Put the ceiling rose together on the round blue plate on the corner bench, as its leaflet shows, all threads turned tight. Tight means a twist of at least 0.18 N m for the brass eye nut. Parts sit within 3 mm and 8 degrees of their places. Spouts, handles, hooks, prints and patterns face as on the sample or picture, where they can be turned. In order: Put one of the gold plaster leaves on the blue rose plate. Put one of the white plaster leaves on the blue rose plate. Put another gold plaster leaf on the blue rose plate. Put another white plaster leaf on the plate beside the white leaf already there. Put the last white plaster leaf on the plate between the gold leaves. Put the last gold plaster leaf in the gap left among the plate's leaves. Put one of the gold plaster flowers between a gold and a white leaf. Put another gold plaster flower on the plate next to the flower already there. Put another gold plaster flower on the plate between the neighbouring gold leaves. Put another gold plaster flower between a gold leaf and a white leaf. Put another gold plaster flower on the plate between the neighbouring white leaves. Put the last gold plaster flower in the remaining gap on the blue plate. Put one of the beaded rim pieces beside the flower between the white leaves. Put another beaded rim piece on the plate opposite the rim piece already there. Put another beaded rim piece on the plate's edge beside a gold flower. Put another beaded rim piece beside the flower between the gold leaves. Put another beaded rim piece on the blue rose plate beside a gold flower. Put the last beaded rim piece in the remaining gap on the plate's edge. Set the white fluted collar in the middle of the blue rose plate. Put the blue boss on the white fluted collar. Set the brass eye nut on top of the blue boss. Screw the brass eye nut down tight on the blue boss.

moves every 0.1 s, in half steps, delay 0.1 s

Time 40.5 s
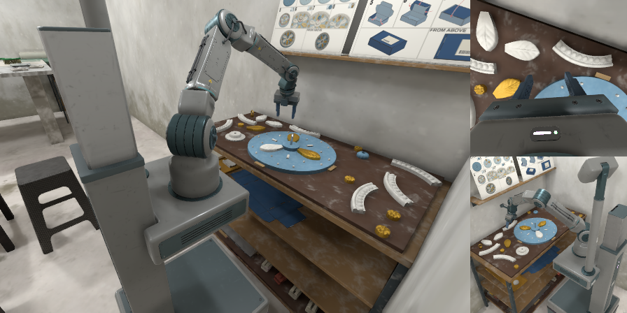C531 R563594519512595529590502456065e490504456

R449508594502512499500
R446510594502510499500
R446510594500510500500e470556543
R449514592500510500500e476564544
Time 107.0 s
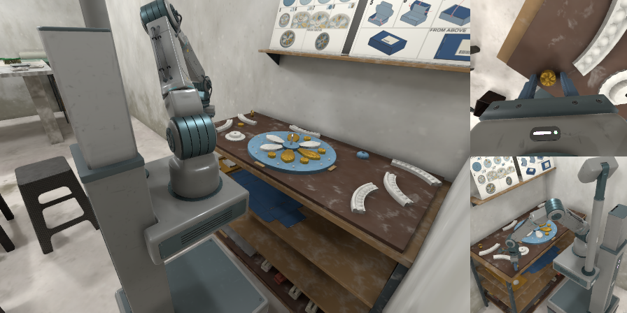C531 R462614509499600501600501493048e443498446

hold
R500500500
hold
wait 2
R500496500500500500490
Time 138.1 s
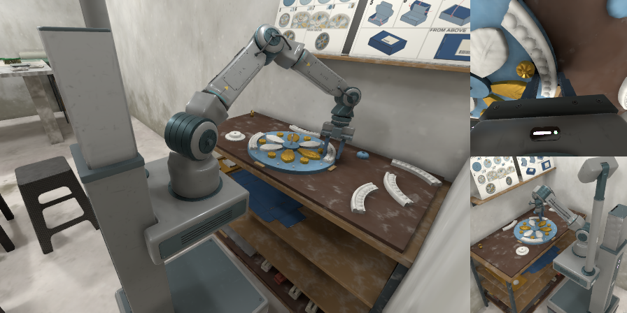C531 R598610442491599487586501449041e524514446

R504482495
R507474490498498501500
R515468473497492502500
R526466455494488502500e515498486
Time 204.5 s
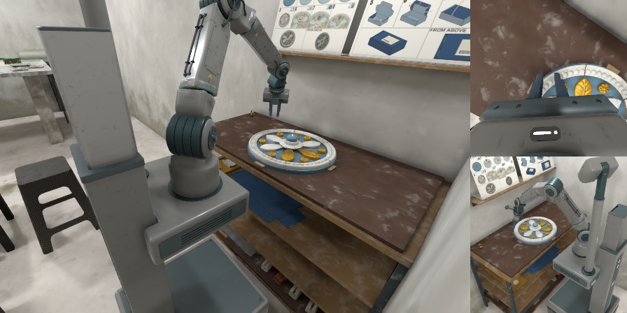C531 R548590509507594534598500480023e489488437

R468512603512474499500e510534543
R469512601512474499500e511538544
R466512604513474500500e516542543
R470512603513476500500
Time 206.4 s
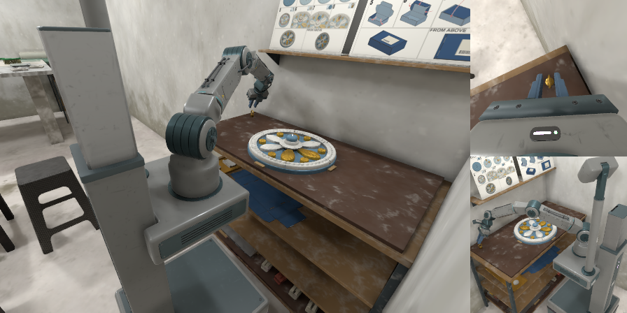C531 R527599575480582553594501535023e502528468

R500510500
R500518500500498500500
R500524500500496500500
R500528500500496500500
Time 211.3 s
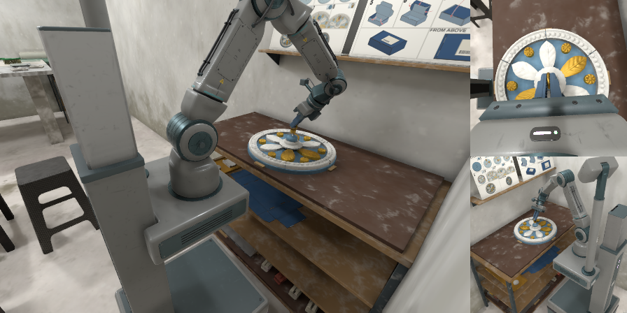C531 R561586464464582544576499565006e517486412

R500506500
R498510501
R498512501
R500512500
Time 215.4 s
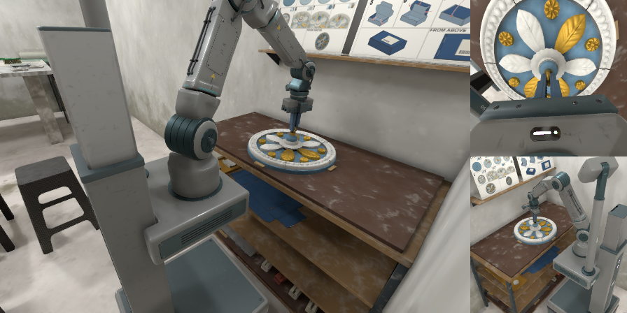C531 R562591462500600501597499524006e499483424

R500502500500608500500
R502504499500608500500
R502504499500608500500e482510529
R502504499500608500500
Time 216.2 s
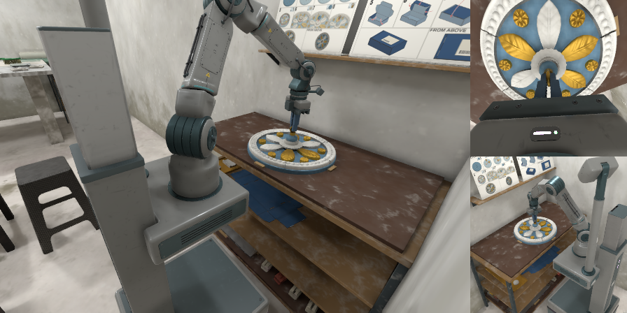C531 R562591462500600501519501402006e492487434

R502504499500608500500
R502504499500608500500
R502504499500610500500e479524541
R500504497500610500500
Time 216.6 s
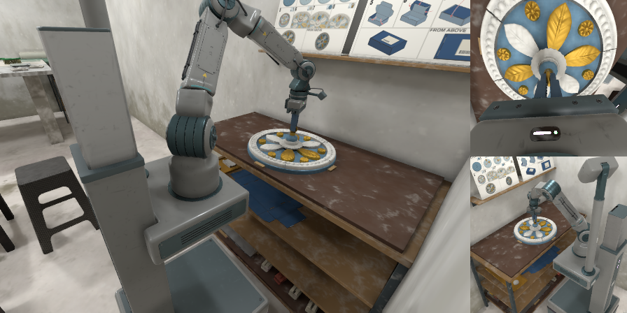C531 R562591463500600501442501418006e488490441

R500504497500608500500
R500504497500608500500
R500504497500608500500e481536542
R500504497500608500500
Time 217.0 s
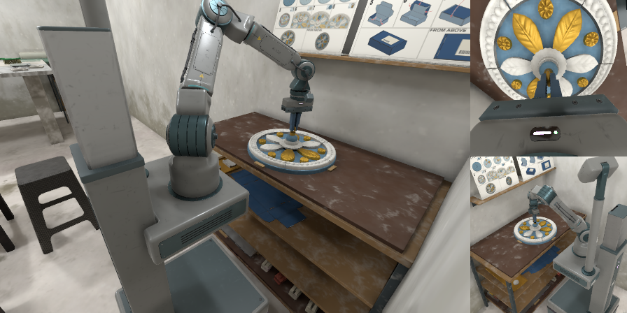C531 R562591463500600501401500486006e483496449

R500504497500610500500
R500504497500610500500
R500504497500608500500e485544539
R500504497500608500500
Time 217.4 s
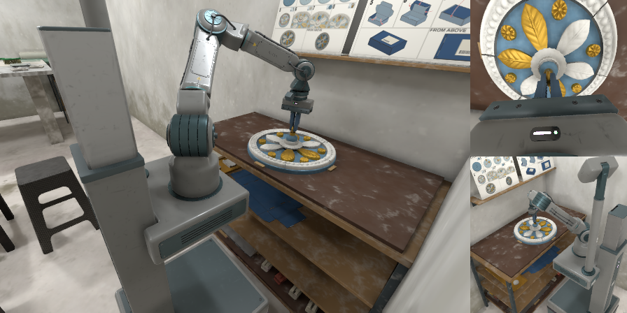C531 R562591463499600502422499562006e479503457

R500504497500606500500
R500504497500590500500
R500504497500568500500
R499504498500538500500
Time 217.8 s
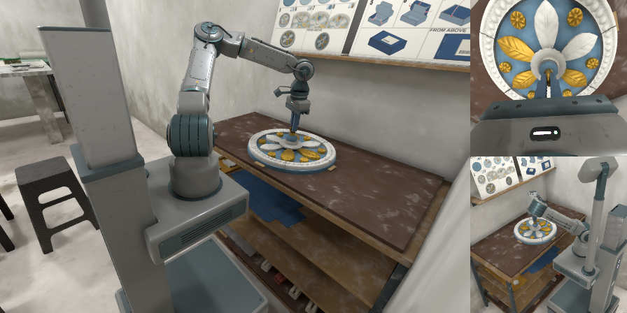C531 R562592463500600502482498598006e477512464

hold
R499504498500502500500
hold
R499504498500500500538
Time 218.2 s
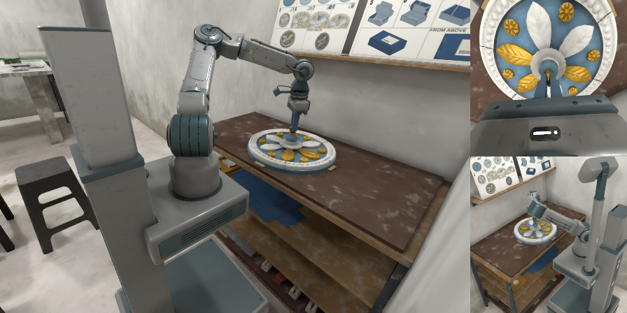C531 R562592463500600502493498600006e476513465

hold
hold
hold
R502500499500494500500
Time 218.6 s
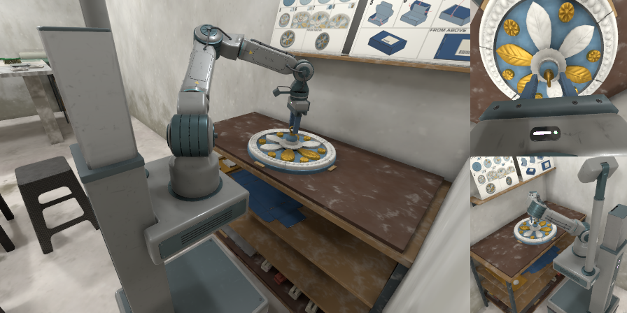C531 R562592462500600502493498600044e476514465

R502500499500472500500e503496498
R500500500500446500500
R500500500500418500500
R502498499500400500500
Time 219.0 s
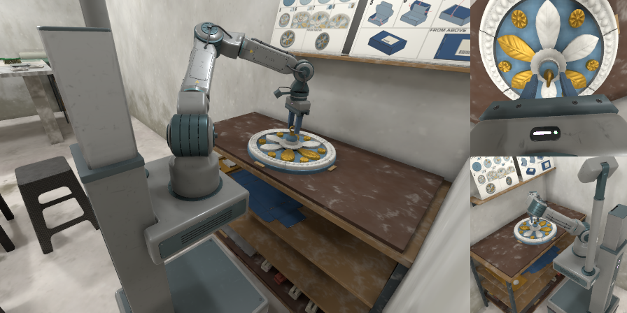C531 R562592463499600502465498594044e477512464

R502498499500392500500
R498500501500390500500e513464468
R500500500500390500500
R500500500500390500500
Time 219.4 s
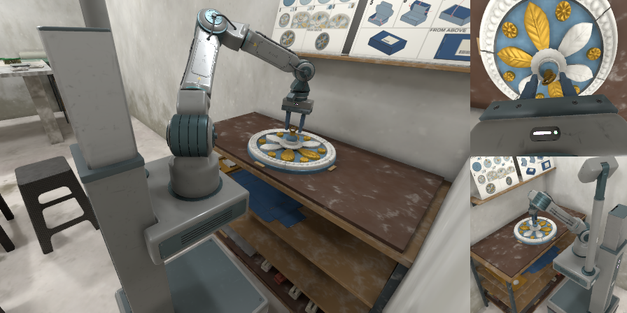C531 R562592462499600502408498540044e480503457

R500498500500390500500
R499498498500390500500e518468464
R500500500500388500500
R500500500500390500500
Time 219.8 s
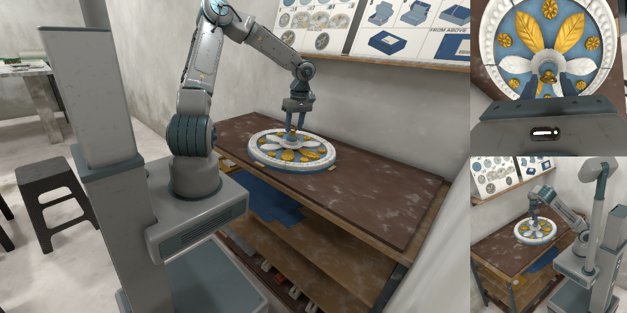C531 R562592462499600501409500459044e484496449

R500498500500390500500
R500498500500390500500e517480467
R500500500500390500500
R500500500500390500500
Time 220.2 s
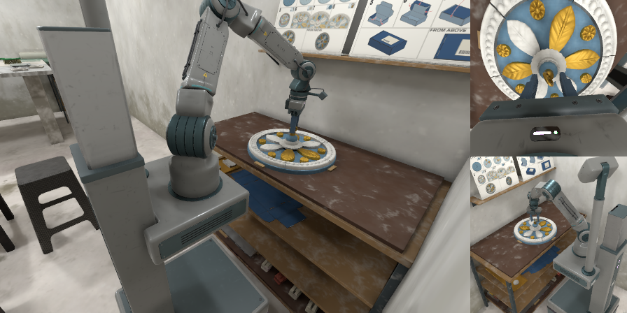C531 R562591462500600501468501405044e488490441

R502498499500390500500
R500500500500390500500e517486472
R500500500500390500500
R500500500500390500500
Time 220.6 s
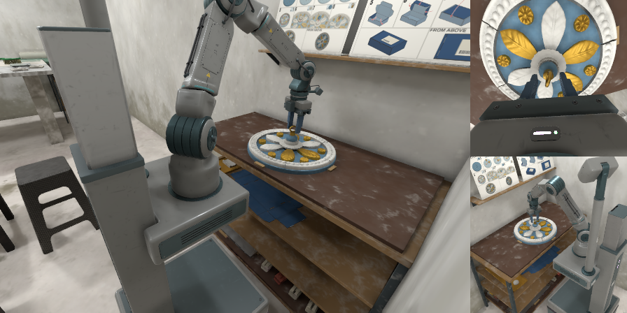C531 R562591462500600501549501413044e493487434

R500500500500390500500
R500500500500390500500
R500498500500390500500e513494480
R500498500500390500500
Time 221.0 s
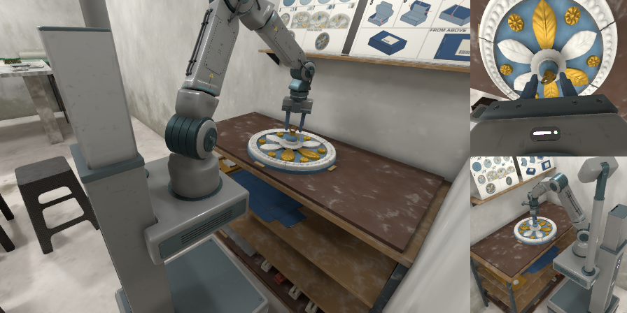C531 R562591462500600501597500477044e497484428

R498500501500388500500
R502500499500388500500
R502500499500390500500
R500500500500390500500
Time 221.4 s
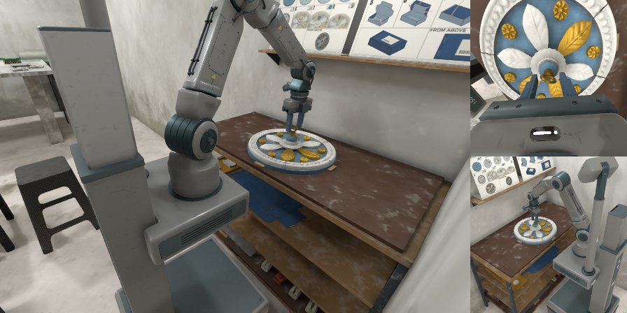C531 R562591462500600501583499556044e500483423

R500500500500390500500e509496486
R500498500502394499500
R498498501502410499500
R500500497500430500500
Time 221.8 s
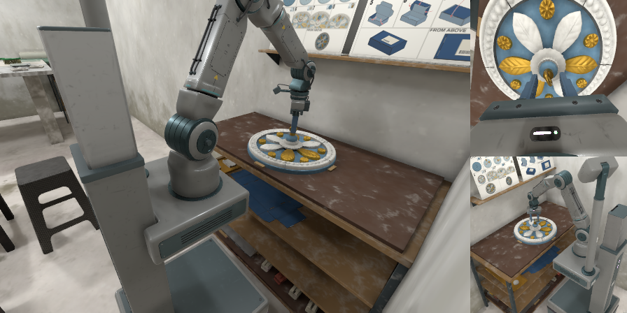C531 R562591462500600502518498598044e503483419

R500502500500460500500
hold
hold
R500498500500502500460
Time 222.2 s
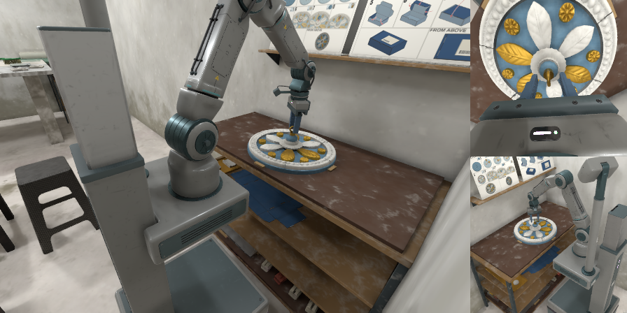C531 R562591462500600502493498600044e505483418

R500500500500500500460
R500500500500500500471
hold
hold
hold
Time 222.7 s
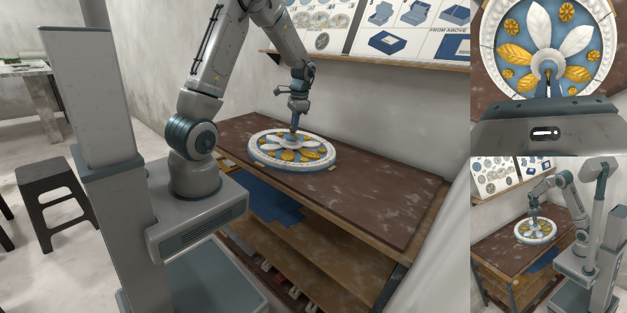C531 R562591462500600502493498600006e504483418

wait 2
R499500498500526500508
R499502498500554500500
R499502498500578500500
R500502500500594500500
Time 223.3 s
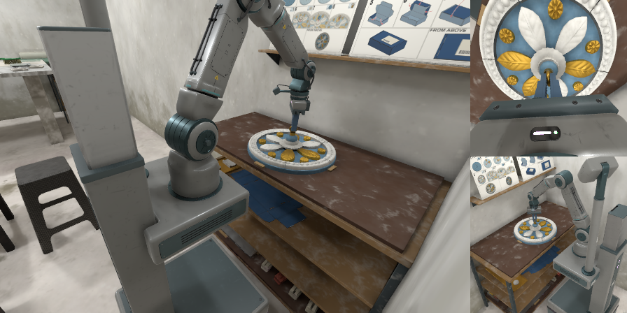C531 R562591462500600502520498598006e504483418

R500502500500602500500e484504522
R500504500500604500500
R500504500500604500500
R500504500501604502500
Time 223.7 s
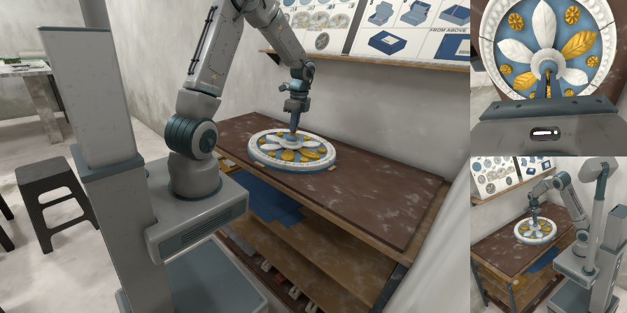C531 R562591462501600501582499558006e501483422

R500504500501604502500
R500504500500604500500e484508525
R500504500500604500500
R500504500500604500500
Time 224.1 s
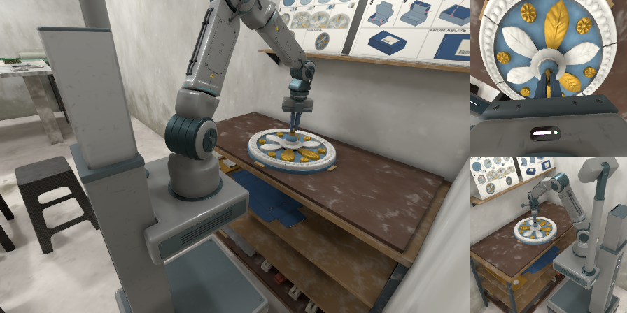C531 R562591462500600501599500484006e498484426

R500504500500606500500
R500504500500606500500e482510529
R502504499500604500500
R502504499500604500500
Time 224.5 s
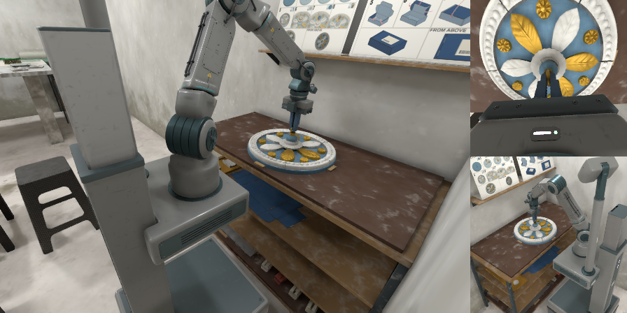C531 R562591462500600501559501419006e494486431

R502504499500604500500
R502504499500604500500e478516534
R502504499500604500500
R502504499500604500500
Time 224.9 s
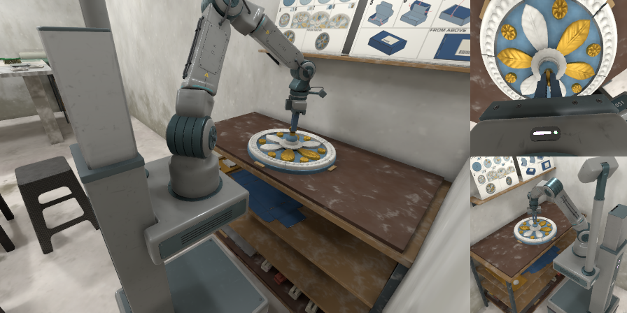C531 R562591462500600501485501401006e490488437

R502504499500606500500
R502504499500606500500
R500504497500604500500e479528541
R500504497500604500500
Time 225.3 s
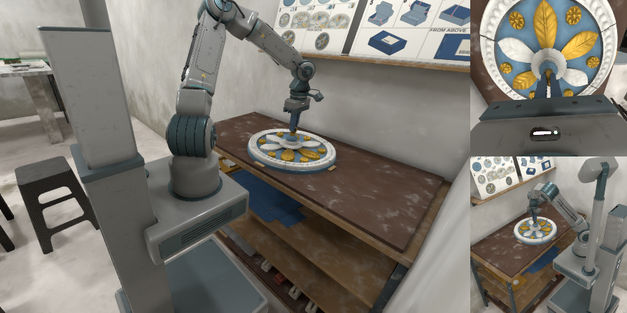C531 R562591463500600502420500440006e486492444

R500504497498604501500
R500504497498604501500
R500504497500606500500
R500504497500606500500e480540540
